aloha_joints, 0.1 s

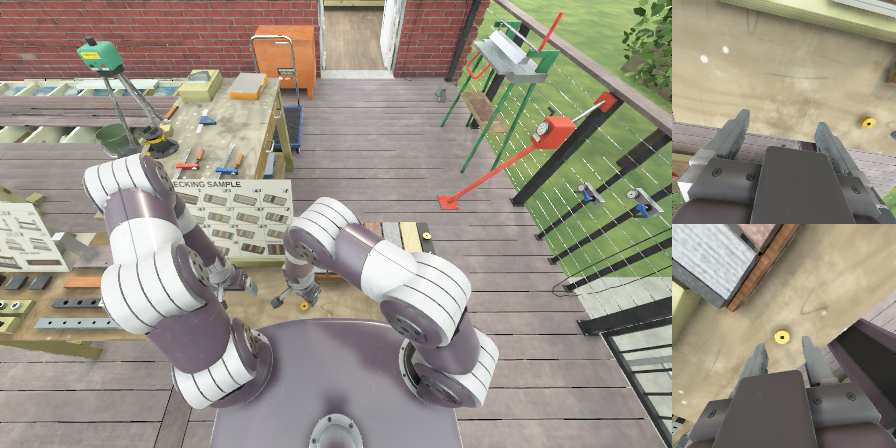R joints -53 36 41 89 -2 14 92, 276 98 93, 1 0 -100, -60 -80 0, 50. L joints 29 30 36 118 -2 -4 -27, 284 316 115, 1 0 -100, 1 -100 0, 94. Torso joints 857. Base. Head 0 55. Camera 14 3 882, 57 0 -82, 0 -100 0
[0.514, 0.522, 0.626, 2.061, -0.044, -0.076, -0.464, 1.00, -0.928, 0.634, 0.707, 1.556, -0.034, 0.239, 1.605, 0.53, 0.857, 0.000, 0.000, 0.000, 0.000, 0.958]

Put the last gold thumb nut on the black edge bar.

[0.512, 0.522, 0.626, 2.061, -0.044, -0.075, -0.462, 1.00, -0.974, 0.716, 0.696, 1.484, 0.019, 0.238, 1.539, 0.53, 0.857, 0.000, 0.000, 0.000, -0.001, 0.958]
